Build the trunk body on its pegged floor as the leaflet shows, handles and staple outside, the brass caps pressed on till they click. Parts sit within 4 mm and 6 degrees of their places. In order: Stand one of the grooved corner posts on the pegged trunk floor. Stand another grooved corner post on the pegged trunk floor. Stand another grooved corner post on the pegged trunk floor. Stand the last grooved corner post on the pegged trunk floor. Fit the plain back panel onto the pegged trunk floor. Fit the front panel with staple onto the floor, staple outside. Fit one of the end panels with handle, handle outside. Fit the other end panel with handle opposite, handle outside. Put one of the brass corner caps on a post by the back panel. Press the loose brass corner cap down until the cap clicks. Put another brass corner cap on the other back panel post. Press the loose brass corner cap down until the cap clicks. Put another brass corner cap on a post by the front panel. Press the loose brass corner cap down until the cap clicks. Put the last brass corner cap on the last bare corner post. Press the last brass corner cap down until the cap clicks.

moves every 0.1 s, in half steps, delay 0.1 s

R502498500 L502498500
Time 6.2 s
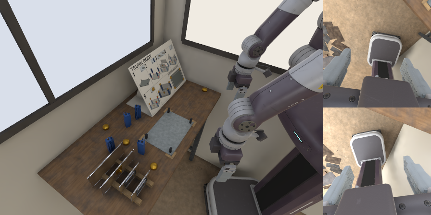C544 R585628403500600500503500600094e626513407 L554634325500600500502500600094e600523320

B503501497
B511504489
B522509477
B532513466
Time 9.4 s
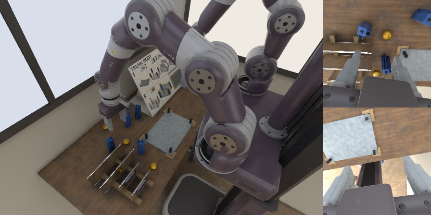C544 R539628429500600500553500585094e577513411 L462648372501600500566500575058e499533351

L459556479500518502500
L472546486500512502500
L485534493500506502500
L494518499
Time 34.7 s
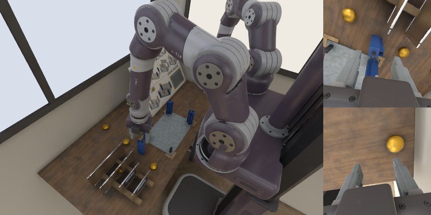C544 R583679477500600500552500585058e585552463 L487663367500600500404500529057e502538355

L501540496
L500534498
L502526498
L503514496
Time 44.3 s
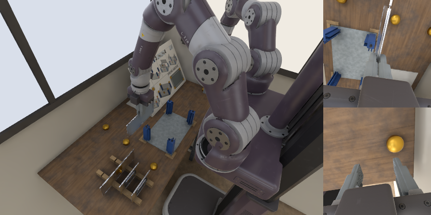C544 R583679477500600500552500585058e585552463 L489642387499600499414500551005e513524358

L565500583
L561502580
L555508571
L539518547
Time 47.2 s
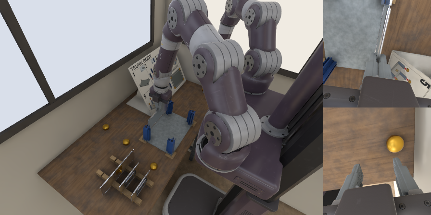C544 R583679477500600500552500585058e585552463 L507662410498600501414498551005e521541381

L500530498
L500516498
L500510498
L500506498
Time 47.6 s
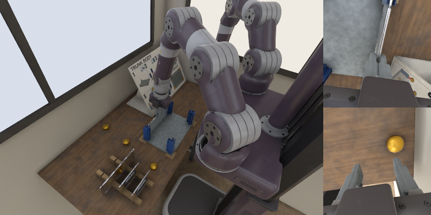C544 R583679477500600500552500585058e585552463 L507670410498600501414498551005e519547383

L500504498
hold
hold
hold
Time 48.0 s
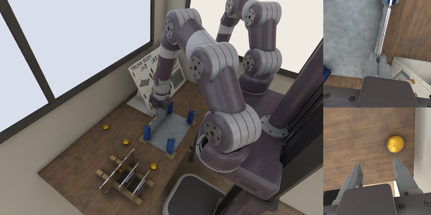C544 R583679477500600500552500585058e585552463 L507670410498600501414498551005e519548384

L500498498502500498525
L502496498
hold
L501492496500500500500
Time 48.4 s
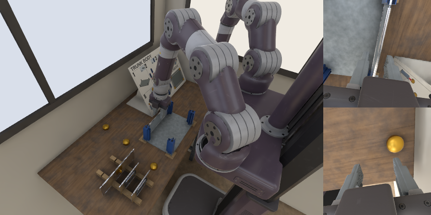C544 R583679477500600500552500585058e585552463 L507670410498600501414498551030e519548384

L498474491
L493458482498500498500
L482456458
L467462430
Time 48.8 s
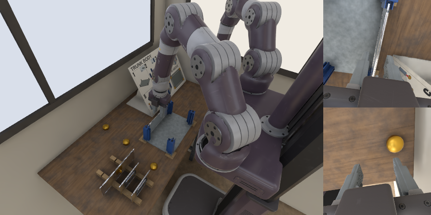C544 R583679477500600500552500585058e585552463 L506664408499600501414499551030e519544381

L459474414
L456484407
L454488405
L454490405
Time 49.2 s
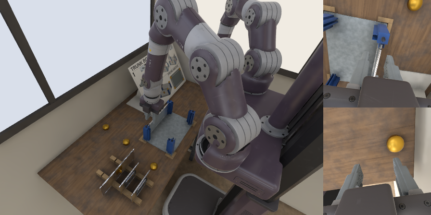C544 R583679476500600500552500585058e585552463 L497659390500600501414499551030e513537371

L454492405
L454494405
L452494404
L452494404
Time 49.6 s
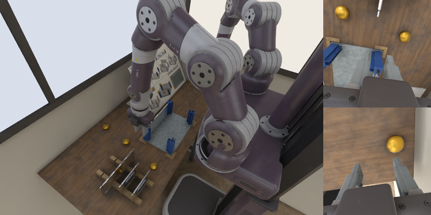C544 R583679477500600500552500585058e585552463 L486658370500600501414499551030e504533358

L455494409
L460498416498502502500
L470508437
L482516459
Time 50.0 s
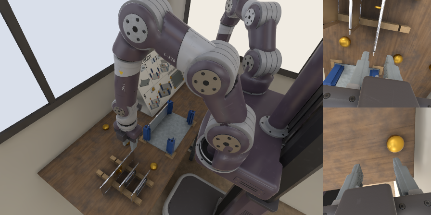C544 R583679476500600500552500585058e585552463 L477657353500600501415499552030e497532345

L492512480
L497504493
hold
hold
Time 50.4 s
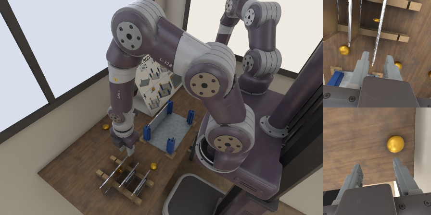C544 R583679477500600500552500585058e585552463 L475659349499600500415499552030e494534342

L491502482
L481508465
L471512451
L469516445
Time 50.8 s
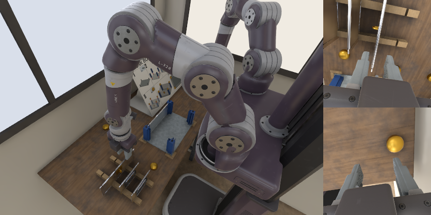C544 R583679477500600500552500585058e585552463 L474660346499600500415499552030e492535339

L473526452498498500500
L484534468
L493534484500500500500
L497530495
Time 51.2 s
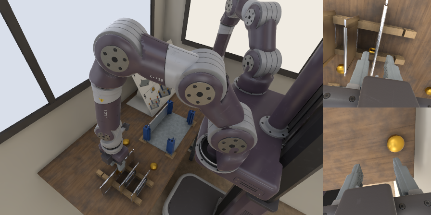C544 R583679476500600500552500585058e585552463 L468667336500600500414500551030e487541333

L500518498
hold
hold
L502498498500500500470
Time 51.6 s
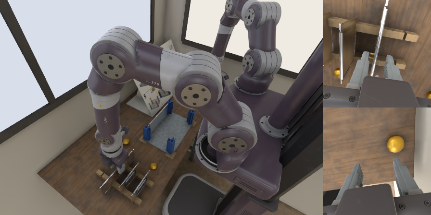C544 R583679476500600500552500585058e585552463 L467670336500600500414500552030e484545332

hold
hold
hold
L502496498
L504474501
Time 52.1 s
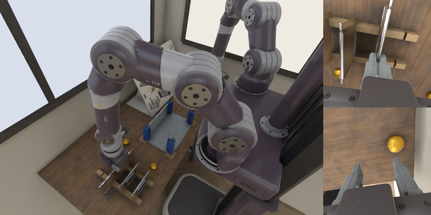C544 R583679476500600500552500585058e585552463 L467670336500600500414500552005e484545332

L507450504
L525432517
L544424534
L562426547
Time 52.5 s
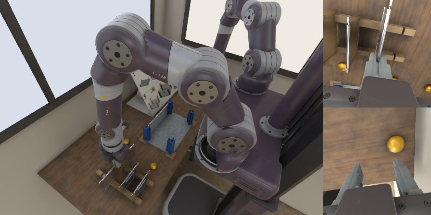C544 R583679476500600500552500585058e585552463 L470661338500600500414500552005e490537333

L570436555
L576446559
L580454559
L583470562
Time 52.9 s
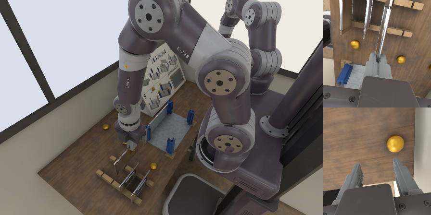C544 R583679477500600500552500585058e585552463 L483647349499600500414499552005e505524340

L584484566
L588492569
L588494567
L586494567
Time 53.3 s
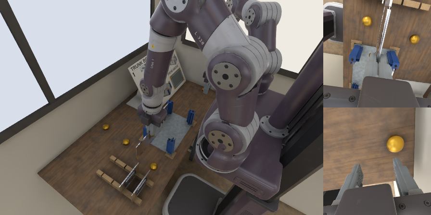C544 R583679477500600500552500585058e585552463 L501643364499600499414500552005e518519349

L586494567
L588494569
L588496567
L585498564
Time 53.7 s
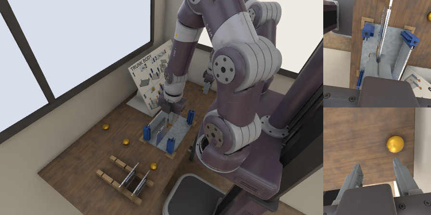C544 R583679477500600500552500585058e585552463 L519642378499600499414499552005e531518357

L578502559
L557514542
L534524523
L512518509
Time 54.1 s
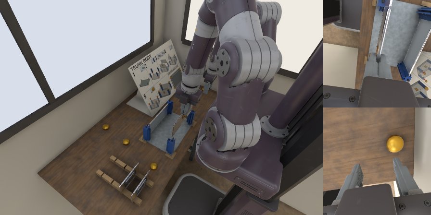C544 R583679477500600500552500585058e585552463 L534642390499600499414500552005e540521365

hold
L500500498
hold
hold
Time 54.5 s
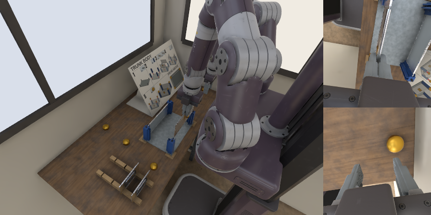C544 R583679477500600500552500585058e585552463 L537646392500600500414500552005e541523367

L501504496
L499508496
L499508496
L501508496
